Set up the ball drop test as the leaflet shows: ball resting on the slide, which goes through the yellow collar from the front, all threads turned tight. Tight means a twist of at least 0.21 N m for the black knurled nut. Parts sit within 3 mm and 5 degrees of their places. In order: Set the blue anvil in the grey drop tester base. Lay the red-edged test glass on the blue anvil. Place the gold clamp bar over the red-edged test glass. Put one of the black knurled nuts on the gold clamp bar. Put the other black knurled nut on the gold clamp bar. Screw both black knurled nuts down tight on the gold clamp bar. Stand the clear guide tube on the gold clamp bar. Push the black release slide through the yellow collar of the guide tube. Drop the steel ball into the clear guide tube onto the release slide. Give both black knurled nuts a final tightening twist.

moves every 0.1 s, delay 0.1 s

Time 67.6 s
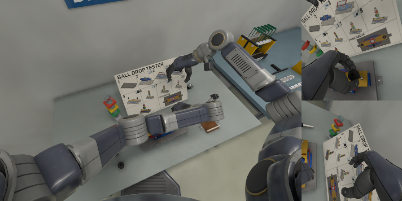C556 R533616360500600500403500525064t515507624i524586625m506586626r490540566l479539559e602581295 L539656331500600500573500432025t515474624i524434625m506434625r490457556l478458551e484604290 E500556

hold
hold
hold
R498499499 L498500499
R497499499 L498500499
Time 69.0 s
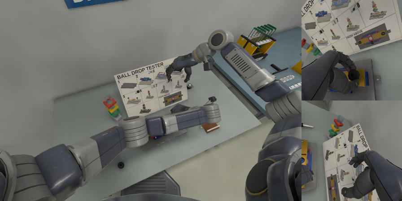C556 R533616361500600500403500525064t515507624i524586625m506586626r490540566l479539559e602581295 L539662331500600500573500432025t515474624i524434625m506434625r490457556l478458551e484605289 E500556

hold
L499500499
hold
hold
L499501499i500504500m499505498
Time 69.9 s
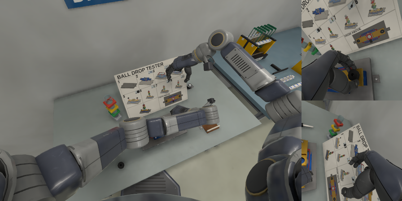C556 R533616361500600500403499525064t515507624i524586625m506586626r490540566l479539559e602581295 L539665331500600500572500431024t515474624i524435626m505434625r490457556l478458551e485606288 E500556

L498500500501542500500e456520508
L498499499500552500500
L498500499500554500500
L498500499500555500500e447513503
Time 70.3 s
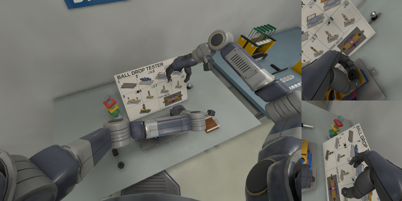C556 R533617361499600500403499525064t515507624i524586625m506586626r490540566l479539559e602582295 L539666331500600500518500402024t516474624i524436626m505435625r490457556l478458551e469613291 E500556

L498499499500555500500
L498500499500554500500e457500506
L498500499500553499500
L498500499500548499500e474483518
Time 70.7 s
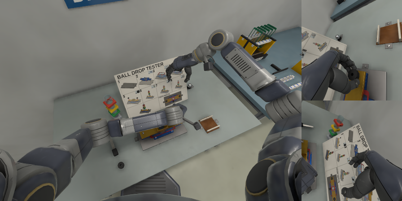C556 R533616361500600500403499525064t515507624i524586625m506586626r490540566l479539559e602581295 L539666331499600500440499420023t517473624i524435626m505434625r490457556l478458551e448616292 E500556

L498500499499543499500t497491497i499504498
L498500500499537500500
L499499500500522500500
L499499500500508499500
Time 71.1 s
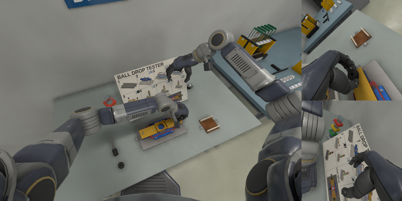C556 R533616360500600500403500525064t515507624i524586625m506586626r490540566l479539559e602581295 L539666330500600500405500468024t516473624i524435625m505434625r490457556l478458551e440608300 E500556

Lt498493499i500503500m501505499
Lt498495499i500502500m501504499
hold
L499499500
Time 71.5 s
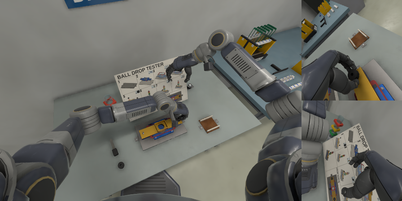C556 R533616360500600500403500525064t515507624i524586625m506586626r490540566l479539559e602582295 L539666331501600500404500471024t515473624i524435625m506434625r490457556l478458551e440608301 E500556

hold
L499499501
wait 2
Lm500503499
Lt499498500i500501500m500501500
Lt500501500i500499500m500499500
L499499500t500502500i500498500m500498500
Lt500503500i500496500m500496500
Lt500504500i500495500m500495500
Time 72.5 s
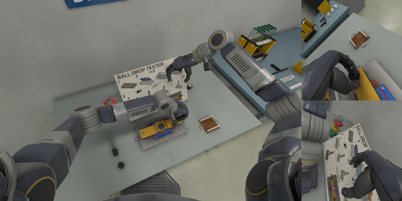C556 R533616361500600500403500525064t515507624i524586625m506586626r490540566l479539559e602582295 L539666331500600500404500471028t516476624i525433626m506432625r490457556l478458551e440607301 E500556

Lt499508500i500490500m500492500r500502503l500502504
Lt499506500i499492500r500503504l500501503
Li499495500r500502507l501502506
Ll501501504
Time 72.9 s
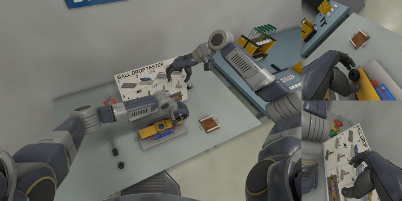C556 R533616360500600500403500525064t515507624i524586625m506586626r490540566l479539559e602581295 L539666331500600500404500471044t515483624i524423626m506424625r490459559l478460554e440607301 E500556

L499497499r500501503l500500503
L499488499r500500502l500500502
L498477499r500500502
L491469499r500500502
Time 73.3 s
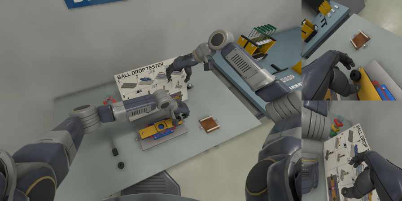C556 R533616360500600500403500525064t515507624i524586625m506586626r490540566l479539559e602581295 L539662331500600500404500471045t515483624i524423626m506424625r490460564l478461558e440607301 E500556

L480469500l501500501e481490504
L460479502r500500501e466496496
L443492502e455504483
L436498502e452506475
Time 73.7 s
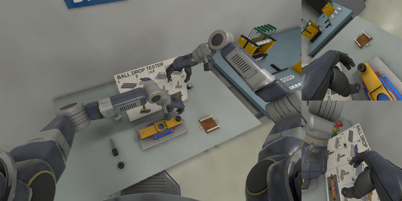C556 R533616360499600500403499525064t515507624i524586625m506586626r490540566l479539559e602581295 L526652332501600500404501471045t515483624i524423626m506424625r490460566l479461559e430604301 E500556

L435499503e454503472
L435500502e457501470
L436500502e462499468
L440500502e468497470
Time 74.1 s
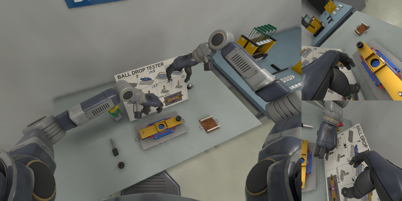C556 R533616360500600500403500525064t515507624i524586625m506586626r490540566l479539559e602581295 L499651334501600500404501471045t515483624i524423626m506424625r490460566l479461559e410606289 E500556

L447500503
L458500502
L470500501
L482500500
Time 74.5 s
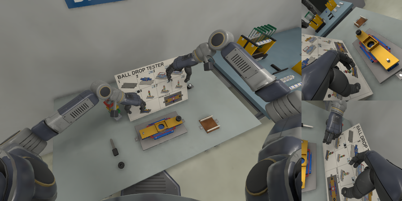C556 R533616361500600500403500525064t515507624i524586625m506586626r490540566l479539559e602582295 L478651335501600500404501471045t515483624i524423626m506424625r490460566l479461559e398605276 E500556

L490499500
L496499500
hold
hold
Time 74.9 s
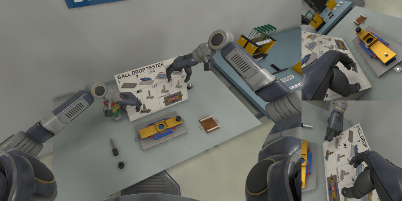C556 R533616361500600500403500525064t515507624i524586625m506586626r490540566l479539559e602581295 L474651335501600500404501471045t515483624i524423626m506424625r490460566l479461559e396605273 E500556

hold
hold
L501500498
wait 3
B498498502
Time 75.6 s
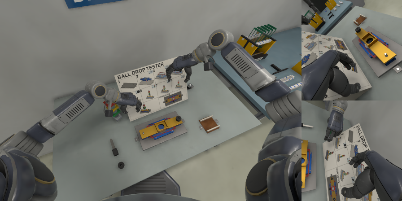C556 R533616361500600500403500525064t515507624i524586625m506586626r490540566l479539559e602581295 L474651335500600500404500471045t515483624i524423626m506424625r490460566l479461559e396605274 E500556

B494491509
B487480519
R503499496500500500500 B481470528
B475462535
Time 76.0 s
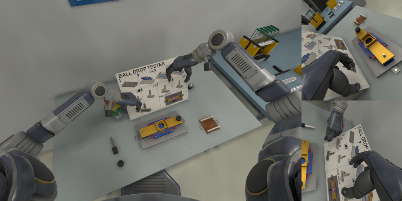C556 R534616360500600500403500525064t515507624i524586625m506586626r490540566l479539559e604581294 L475652334501600500404501471045t515483624i524423626m506424625r490460566l479461559e398605272 E500556

B471455542
R501499499 B468449547
B467447549
B467447550
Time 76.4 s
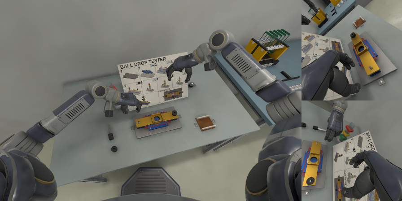C556 R533616360500600500403500525064t515507624i524586625m506586626r490540566l479539559e603581295 L474651335501600500404501471045t515483624i524423626m506424625r490460566l479461559e396605274 E500556

B468448549
B470451546
B473457540
B477464534
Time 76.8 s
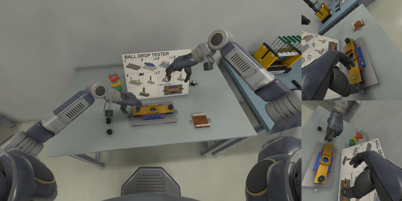C556 R533616361500600500403500525064t515507624i524586625m506586626r490540566l479539559e602581296 L474651335500600500404500471045t515483624i524423626m506424625r490460566l479461559e396605274 E500556

B482473526
B488483517
B495493507
hold
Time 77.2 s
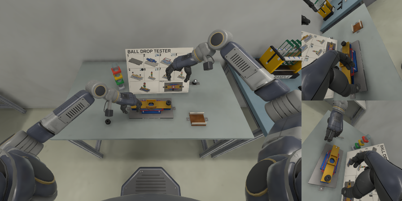C556 R532616361500600500403500525064t515507624i524586625m506586626r490540566l479539559e600581297 L473651336500600500404500471045t515483624i524423626m506424625r490460566l479461559e395605275 E500556

hold
hold
hold
hold
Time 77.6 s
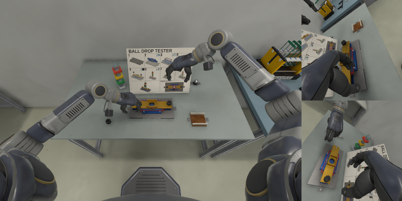C556 R533616360500600500403500525064t515507624i524586625m506586626r490540566l479539559e603581295 L474652335501600500404500471045t515483624i524423626m506424625r490460566l479461559e397605273 E500556

hold
hold
hold
hold
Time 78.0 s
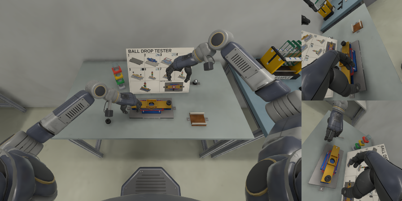C556 R533616361500600500403500525064t515507624i524586625m506586626r490540566l479539559e602581295 L474651335500600500404500471045t515483624i524423626m506424625r490460566l479461559e396605274 E500556

L490502498500495500500t500503500i500497500m500497500
L478505498500489500500
L464510497500483500500
L452514497500477500500m500499500e492508456
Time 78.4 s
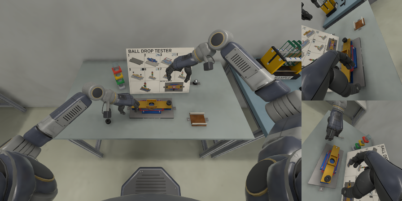C556 R533616360500600500403500525064t515507624i524586625m506586626r490540566l479539559e602581295 L469652335500600500407500463049t515485624i524421626m506421625r490460566l479461559e395606269 E500556

L445515497500474500500e495507453
L444516497500473501500e500507455
L451516497500475501500e505508463
L461517498500479501500e507508472
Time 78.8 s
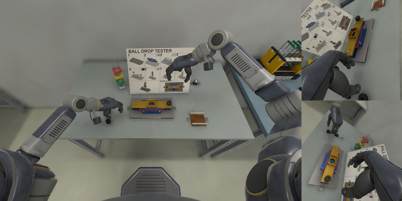C556 R533616361500600500403500525064t515507624i524586625m506586626r490540566l479539559e602581295 L447659334501600500427500431051t515486624i524420626m506420625r490460566l479461559e393610248 E500556

L476519499500488501500
L489520499
L496515499
L499508499500500500500
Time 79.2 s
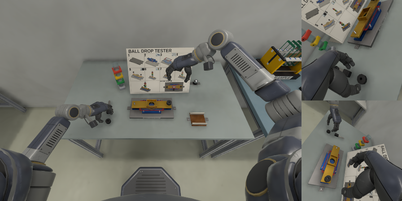C556 R533616361500600500403500525064t515507624i524586625m506586626r490540566l479539559e602581296 L435668334500600500442500418051t515486624i524420626m506420625r490460566l479461559e396613240 E500556

hold
hold
hold
hold
L500508499
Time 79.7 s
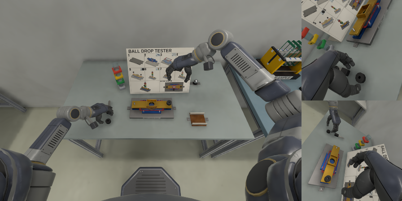C556 R533616361500600500403500525064t515507624i524586625m506586626r490540566l479539559e602581295 L434670334500600500442500418051t515486624i524420626m506420625r490460566l479461559e396613240 E500556

L500516499
L500519498
L500518498
L500513499
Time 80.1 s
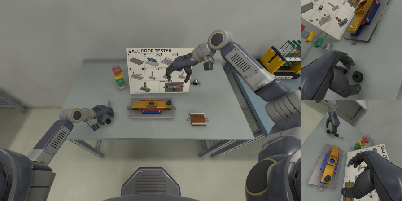C556 R533616361500600500403500525064t515507624i524586625m506586626r490540566l479539559e602581295 L434676334500600500442500418051t515486624i524420626m506420625r490460566l479461559e398615240 E500556

L500507499
L500503499
hold
hold
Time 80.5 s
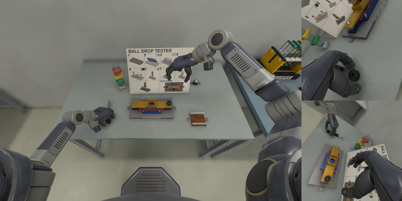C556 R533616361500600500403500525064t515507624i524586625m506586626r490540566l479539559e602581295 L434680334500600500442500418051t515486624i524420626m506420625r490460566l479461559e399616240 E500556

Rt500504500i500496500m500495500 Lt500495500i500504500m500504500
Rt500510500i500490500 Lt500488500i500512500m500512500
Rt500510500i500495500m500495500 Lt500488500i500512500m500512500
Rt500504500i500495500m500494500 Lt500489500i500513500m500512500
Rt500498500i500499500m500498500 Lt500491500i500506500m500505500
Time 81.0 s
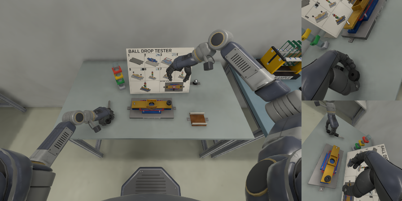C556 R533616361500600500403500525050t515515625i524579625m506582626r490540566l479539559e602581295 L434680334500600500442500418032t515477624i524430626m506430625r490460566l479461559e399616240 E500556

Rt500503500i500496500m500497499 Lt500501500i500502500m500501500
Rt500502500i500498500m500498500 Lt501496499i499502499m500502499r500500499
Rt500503500m500497500 Lt501492497i499504498m500504498r500500497l500500498
R500500499500501500500t500500499m500499500 Lt502488497i499505498m500505498
